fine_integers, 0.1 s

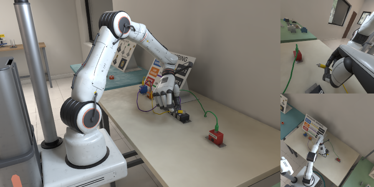R 495 33 72, 8 -39 -92, -82 -55 16, 0, tips 24 54 154, 26 75 157, 9 61 100, -14 58 89, -30 56 81. Base. Camera -37 -745 529, 38 85 -35, 90 -43 -4
49528,3318,7167,24894,-12822,3662,0,2409,5409,15448,2634,7539,15687,930,6139,9966,-1379,5754,8915,-3034,5602,8058,0,0,0

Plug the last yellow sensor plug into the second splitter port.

49526,3761,8468,25403,-10579,3595,0,2522,5836,15281,2753,7137,15499,912,6166,9952,-1392,5745,8872,-2996,5622,8046,5,1,1
